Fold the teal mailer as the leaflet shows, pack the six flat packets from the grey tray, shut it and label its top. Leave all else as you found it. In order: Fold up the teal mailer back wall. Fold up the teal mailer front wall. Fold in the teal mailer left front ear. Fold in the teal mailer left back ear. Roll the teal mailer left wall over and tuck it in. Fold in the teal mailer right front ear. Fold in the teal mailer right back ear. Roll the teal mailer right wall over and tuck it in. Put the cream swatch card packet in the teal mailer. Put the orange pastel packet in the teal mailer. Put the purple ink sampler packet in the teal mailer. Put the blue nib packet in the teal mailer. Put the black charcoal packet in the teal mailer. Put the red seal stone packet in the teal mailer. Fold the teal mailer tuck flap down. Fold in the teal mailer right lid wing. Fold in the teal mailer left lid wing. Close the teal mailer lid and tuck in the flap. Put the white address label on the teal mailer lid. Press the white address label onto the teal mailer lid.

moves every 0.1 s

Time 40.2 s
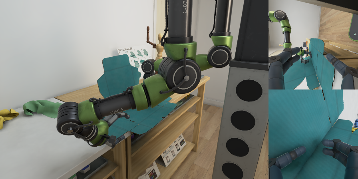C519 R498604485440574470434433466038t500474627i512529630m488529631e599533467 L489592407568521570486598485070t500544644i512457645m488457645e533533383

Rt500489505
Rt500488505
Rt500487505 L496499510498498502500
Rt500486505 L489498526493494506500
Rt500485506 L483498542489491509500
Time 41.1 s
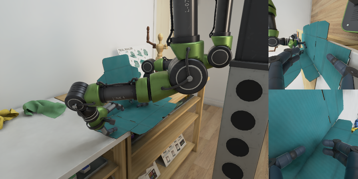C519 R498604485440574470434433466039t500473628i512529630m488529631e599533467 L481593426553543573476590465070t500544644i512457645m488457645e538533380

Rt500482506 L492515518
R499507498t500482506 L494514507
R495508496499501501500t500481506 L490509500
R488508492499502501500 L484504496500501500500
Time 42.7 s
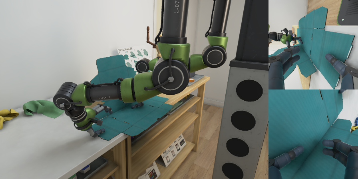C519 R490603481440575473432434468043t500469629i512529630m488529631e592534468 L468597427551547572473588462067t500541644i512457645m488457645e526534380

R495510494498501502500t500486506 Lt500513500 B500536502
Lt500513500 B499546502
B499550502
Rt500486506 Lt500514500 B500546502
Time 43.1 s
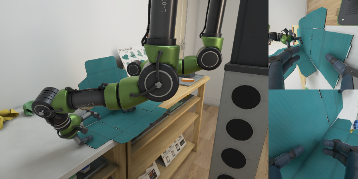C519 R477603465440575473433434467042t500470630i512529630m488529631e581534454 L456597411550547573473588462067t500541644i512457645m488457645e515534366

Lt500516500 B500536502
Rt500486506 B500522502
Lt500518499
Lt500519499
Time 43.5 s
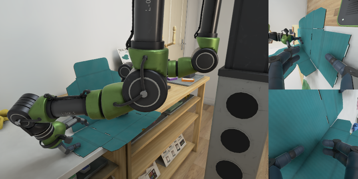C519 R470603455440575473433434467042t500470630i512529630m488529631e574534445 L449597401550546573473589462067t500540644i512457645m488457645e509534357

hold
Lt500517499
Rt500482505
hold
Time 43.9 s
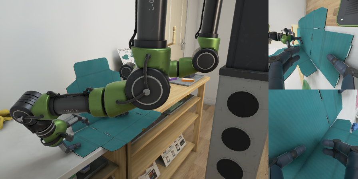C519 R471603456439574472433433468039t500473630i512529630m488529631e574534445 L449596402549548572472588461070t500544644i512457645m488457645e509534357

R500509499t500481504
Rt500481504
Rt500480504
hold
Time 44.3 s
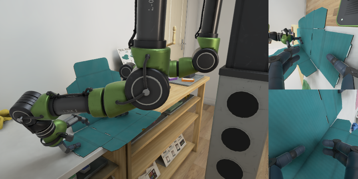C519 R470603456439574472433433468040t500472630i512529630m488529631e574534445 L449596402550548572472588461070t500544644i512457645m488457645e509534357

hold
R499493501500500500500t500473505i500506504m500506504 L499491501500500500500t500524499i500493501m500493501
R500486502500501500500t500461512i500514515m500514515 L497481501501500499500t500533497i500485501m500485501
R508481507500505500500t500463513i500512514m500511514 L486470504505500497500t500542493i500480501m500480501
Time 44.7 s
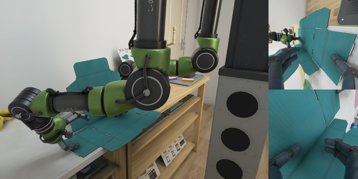C519 R469599456439574472433433468064t500459639i512539640m488539641e574534445 L448592402550547573473588461096t500560645i512447647m488447647e509534357

R520483514500510500500t500473509i500506509 L476465506509499494500t500537491i500481501m500481501
R531486521499516500500t500480503i500505504m500505504 L470466507511499493500t500525492
R536487525499520500500m500504502 L471470507511499493500t500513494i500491499m500491499
R534489525497522500500t500492499i500503501 L475473507510500494500t500491504
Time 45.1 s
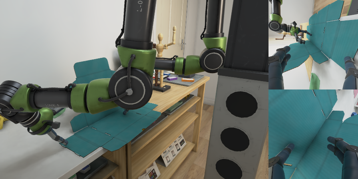C519 R478594463436575483428433481091t500438646i512546646m488546647e582533443 L439581405552535578480594471126t500590637i512430647m488430647e500534358

R531491522494522499500t500502500 L477475508509499494500t500485508
R525495519491521498500t500512500 L478477509509499494500t500485507i500499500m500499500
R521499516488520498500t500514500 L477480512508499494500
R518501515487519497500 L477482515508499495500
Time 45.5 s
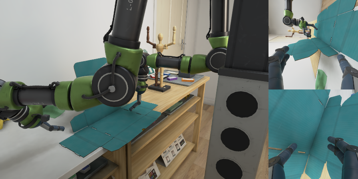C519 R487592470434575491425434507080t500449646i512546646m488546647e588532439 L431573408553523581487597481126t500574645i512428646m488428646e490532359

R517502515487518497500t500505500 L478483517508499495500
R516501515487518497500 L479484519507498496500
R517502514487518497500t500501500 L481486521507498496500
R517501514487518497500 L485488524506498497500
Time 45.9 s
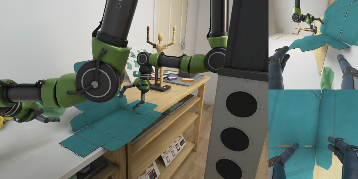C519 R492593475435576494427440532077t500452646i512546646m488546647e587532437 L423568415553513584493599489126t500574645i512428647m488428647e481530360

R517502514487518497500 L489490525506499497500
R517501515486518497500 L495492526505499497500
R517502515486519497500 L500493526504499497500
R517501515487519497500 L506495526503499498500
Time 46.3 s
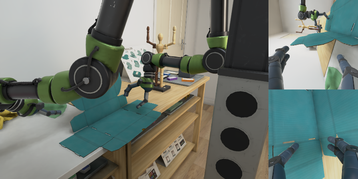C519 R497593480437577495435450557077t500452646i512546646m488546647e586532435 L422565424552506585497600495126t500574645i512428647m488428647e477528362

R517502514487519496500 L510497525502499499500
R517501514487518497500 L514499523
R517502514487518497500 L516500522501499499500
R517502514487518497500 L517500522
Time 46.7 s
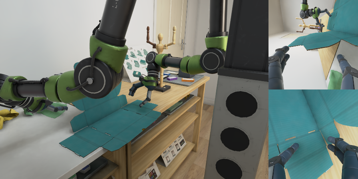C519 R502594484438579497446461574077t500452646i512546646m488546647e584533435 L425565431552505585497600496126t500574645i512428647m488428647e479529364

R516502515486518497500 L517500522502500499500
R516501515486518497500 L516500521
R516501515487518497500 L516500520
R516501514487518496500 L512500514
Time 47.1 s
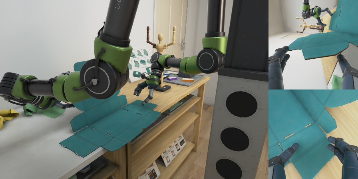C519 R508595490441581497464478591077t500452646i512546646m488546647e581533435 L431565439552503585498600497126t500574645i512428647m488428647e483530365

R516503514487518496500
R515509512488516497500
R513515510491513498500
R508513506494509499500
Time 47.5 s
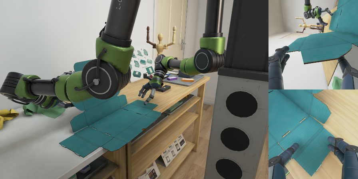C519 R513597494443582496479490597077t500452646i512546646m488546647e578533437 L432565440552503585498600498126t500574645i512428647m488428647e484530366

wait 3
R501500500
hold
R501500500
hold
R502500499
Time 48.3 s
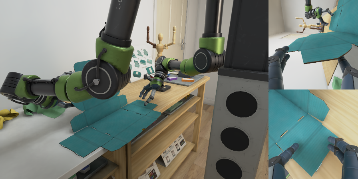C519 R513599495443582496484493598077t500452646i512546646m488546647e578533438 L432565440552503585498600498126t500574645i512428647m488428647e484530366

hold
hold
hold
hold
R500504500
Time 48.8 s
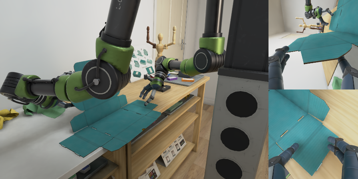C519 R514599494443582496484493598077t500452646i512546646m488546647e578533437 L432565440552503585498600498126t500574645i512428647m488428647e484530366

R500509500
R500513500
R499514500 L502498499
R499514500500499500500 L509497494501502499500
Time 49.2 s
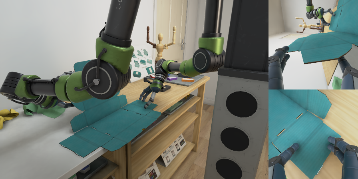C519 R513603495443582496484493598077t500452646i512546646m488546647e577533438 L432565440552503585498600498126t500574645i512428647m488428647e484530365

R499512499 L516496488502504499500
R500511499t500501500 L523496482503507498500
R500511499500500500500 L526496480504509498500
L528498481503511498500
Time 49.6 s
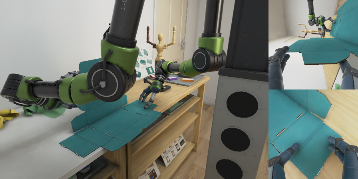C519 R513604495442582495483493598077t500453645i512546646m488547646e577533440 L440563434559499581500600501126t500574645i512428647m488428647e487531364

L530501483501512499500
L531505488498513501500t500499501
Rt500501501 L531510495496513503500
L529515504495514505500
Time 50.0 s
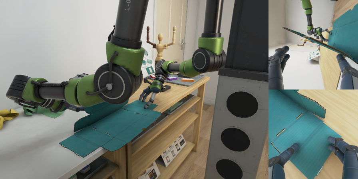C519 R513604495442582495483493598077t500452645i512546646m488546646e577533440 L450566430570501572499600499126t500573646i512428647m488428647e491532363

L525518512494515507500
L523520519493516508500
Rm500499502 L521520523492515509500
Rt500501501 L521520525492513510500t500501499
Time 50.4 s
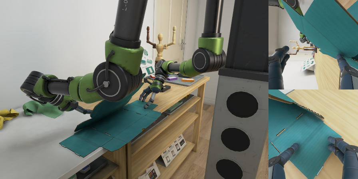C519 R513604495442582495483493598077t500452645i512546646m488546646e577533440 L458573435581514557488599492126t500572646i512428647m488428647e491532366

L521520525493511510500
Rt500502502m500499502 L521522522495509508500
L521524519496507505500
L520524512496502505500t500502499
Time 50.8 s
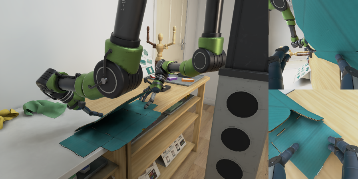C519 R513604495442582495483493598077t500453646i512546646m488546647e577533440 L464579442584525548478597489123t500568647i512428647m488428647e490531369

Rt500502501 L520524506496498506500t500505498
L518519502496497504500t500509497
Rt500502500i500498500m500498500 L514513500t500514496
Rt500505499i500495500m500495500 Lt500519494
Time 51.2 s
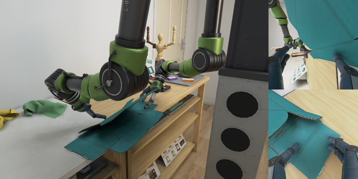C519 R513604495442582495481493598076t500453646i512545646m488547647e577533440 L468584443581533548471594485119t500565648i512428647m488428647e494532368

Rt500508499i500493500m500493499 Lt500518494
Rt500507500i500496500m500494500 L504505501500499497500t500518493
Rt500506500i500500501m500495500 Lt500519492
Rt500504501i500502500m500496501 Lt500520492
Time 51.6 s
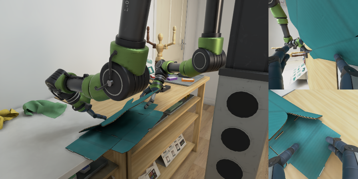C519 R513604494442582495481493598074t500453645i512542647m488547646e577533440 L468584443581533549471595485121t500566648i512428647m488428647e495532367

Rt500503501i500503500 Lt500521491
Rt500502501m500497501 Lt500522490
Ri500502500 Lt500522490
Rt500502501m500498501 Lt500523489
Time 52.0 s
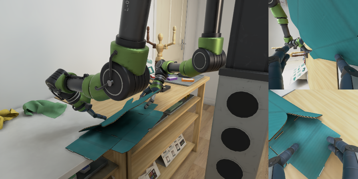C519 R513604495442581495481493598076t500453645i512544647m488547646e577533440 L468584443581532549471595485123t500568647i512428647m488428647e495532367

Lt500523489
Ri500501500 Lt500524488
Rt500501501 Lt500524488
Lt500525487
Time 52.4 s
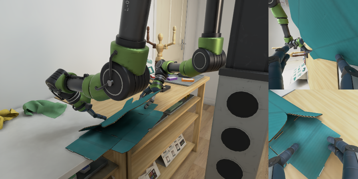C519 R513604495442581495481493598076t500452645i512544647m488546646e577533440 L468584443581532549472595485125t500570647i512428647m488428647e495532367

Ri500501500m500499501
Lt500525487
L503507498t500525487
hold
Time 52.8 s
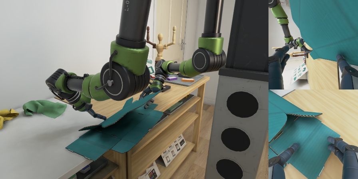C519 R513604495442581495481493598077t500452645i512545647m488546646e577533440 L468583444581532549472595486126t500572646i512428647m488428647e495532367

Lt500524487
Lt500524486
hold
hold
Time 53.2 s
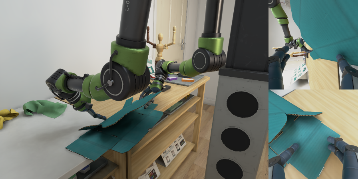C519 R513604495442581495481493598077t500452645i512545647m488546646e577533440 L469584444581532549471595486126t500573646i512428647m488428647e495532367

hold
hold
hold
Lt500524486
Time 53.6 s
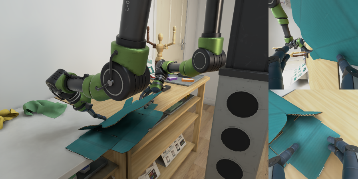C519 R513604495442581495481493598077t500452645i512545647m488546646e577533440 L469584444581532549472595486126t500573645i512428647m488428647e495532367

hold
hold
L503509497t500524487
L504510496
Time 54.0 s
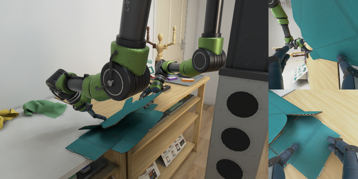C519 R513604495442581495481493598077t500452645i512545647m488546646e577533440 L469584444581532549472595486126t500573645i512428647m488428647e495532367

L505511496
L506512495
L507513495t500524487
L508514495t500525487
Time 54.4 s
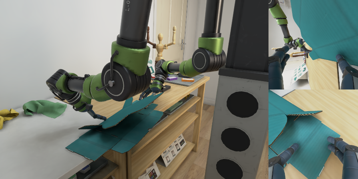C519 R513604495442581495481493598077t500452645i512545647m488546646e577533440 L469584443581533549470594486126t500571646i512428647m488428647e495532367

Lt500525487
hold
hold
hold
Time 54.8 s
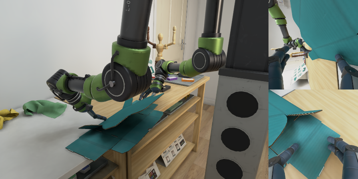C519 R513604495442582495481493598077t500452645i512545647m488546646e576533440 L469585443580534549469594486124t500569647i512428647m488428647e496532366

Lt500528485
hold
hold
Lt500529485
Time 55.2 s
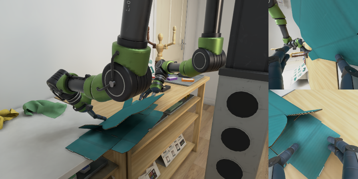C519 R513604495442581495481493598077t500452645i512545647m488546646e577533440 L469585443580534549469594486124t500569647i512428647m488428647e496532366

hold
Lt500529484
Lt500530482
hold
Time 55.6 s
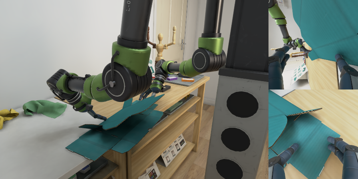C519 R513604495442581495481493598077t500452645i512545647m488546646e577533440 L469585443580534549469594486124t500570647i512428647m488428647e496532366

Lt500531482
Lt500531482
L506510497
L503505499t500531481
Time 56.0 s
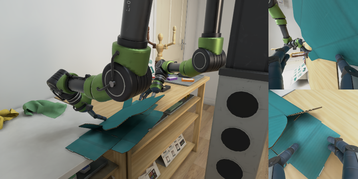C519 R513604495442581495481493598077t500452645i512545647m488546646e577533440 L469585443580533549469594486125t500570647i512428647m488428647e496532366

L499500501
L495495500498499495500t500530482
L489493496499497495500t500527484
L484492488500495494500t500519488
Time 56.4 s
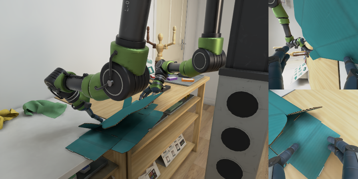C519 R513604495442581495481493598077t500452645i512545647m488546646e577534440 L467582443581531550472595486126t500591636i512428647m488428647e495532367

L481491480502492493500t500510493
L480487476503491491500t500502499
L481482474505489490500t500495504
L483475474507488489500t500490507
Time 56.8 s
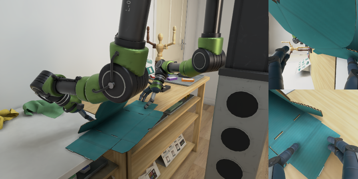C519 R513604495442582495481493598077t500452645i512545647m488546646e577534440 L460577435577521560483598488126t500594634i512428647m488428647e494533365

L482471476508486489500t500487508
L477471481508483491500t500486508
L470474485507481492500t500487507
L464480489506480494500t500490505
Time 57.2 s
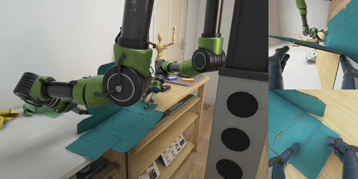C519 R513604495442582495481493598077t500452645i512545647m488546646e577533440 L452567429565508576495600495126t500578644i512428647m488428647e497533361

L459485489504479496500
L455493486501480499500
R500511499500502499500 L456498477497482501500
R500511499500504499500 L462501464493486503500t500499500
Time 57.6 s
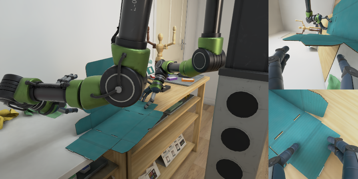C519 R513604495442582495482493598077t500452645i512545647m488546646e577533440 L438564425549506587497600495126t500574646i512428647m488428647e495533360

R500511499500506499500 L477504456492491504500
R500511499500508499500 L501512457493498504500
R501511499500509499500 L523520464496504503500
R501511499500509500500 L537525469497508502500
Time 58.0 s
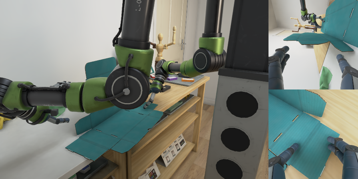C519 R513604495442582498487493599077t500452645i512545647m488547646e577533438 L436569409544515589493599487126t500573646i512428647m488428647e498533358

R501511499500508500500 L537523475498508501500
L525515484
R500511500500505499500
hold
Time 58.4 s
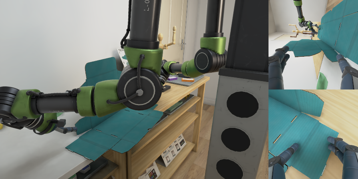C519 R513604495442581501492493599077t500452645i512545647m488547646e578533437 L445573403549516586492599486126t500573646i512428647m488428647e504534357

hold
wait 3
L500500502
L500501503
hold
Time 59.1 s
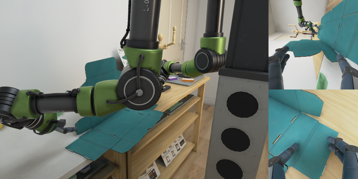C519 R513604495442581501492493599077t500452645i512545647m488547646e578533437 L445574403549516586492599486126t500573646i512428647m488428647e504534357

hold
hold
R500501499t500505501i500496498m500494500 L515507492499502500500t500493500i500507500m500507500
R500493499500501499500t500513500i500490497m500489499 L531514483499503501500t500488500i500512500m500512500
R497484496503497501500t500522498i500484497m500482498 L544519475499503501500t500489500i500512500m500512500
